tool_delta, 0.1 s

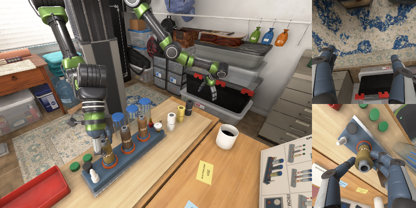R -177 401 309, 0 100 0, -10 0 100, 32, tips 0 -26 146, 12 23 147, -12 23 147. L 388 593 941, 0 100 0, -55 0 84, 126, tips 0 75 145, 12 -74 147, -12 -74 147. Base. Camera 1383, 0 59 81, 100 1 0

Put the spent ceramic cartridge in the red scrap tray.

R501500494500500500484t500508498i500494498m500497498 L500500500 B500500500
